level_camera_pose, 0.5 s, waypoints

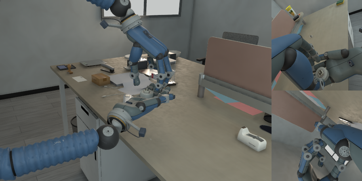R 75 274 895, 27 -86 44, 43 51 74, 45, tips 92 165 119, 46 229 155, 7 245 162, -31 231 155. L 54 327 911, -3 100 7, -91 -5 41, 64, tips 27 -30 198, 42 -119 200, 11 -119 199, -18 -65 107. Camera 625, 1 37 93, 100 -2 0
R519569474527414544543551574045t500500500i500500500m500500500r500500500 L513582478497600507409495541064t500500500i500500500m500500500r500500500

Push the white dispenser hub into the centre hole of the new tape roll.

Rr500500501 L513587478497600507409495541064i500500501
